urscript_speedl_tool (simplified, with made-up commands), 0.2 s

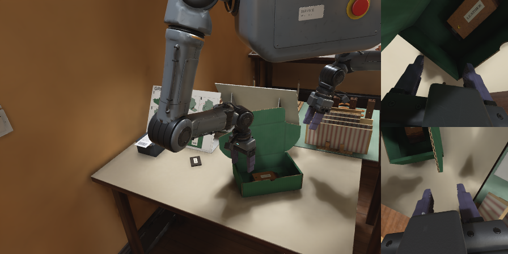R 430 590 1007, -34 94 -7, -10 3 99, 43. L 131 670 883, 0 100 0, 62 0 -78, 70. Base. Camera 1565, -5 48 88, 99 11 0

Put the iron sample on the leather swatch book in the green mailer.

right: speedl(in_tool([0.000, 0.000, 0.000, 0.00, 0.00, 0.00]), a=5)
right: rq_move(138)
left: speedl(in_tool([-0.099, -0.049, 0.000, -0.01, 0.00, -0.65]), a=5)
left: rq_move(57)
set_base([0.000, 0.000, 0.00])
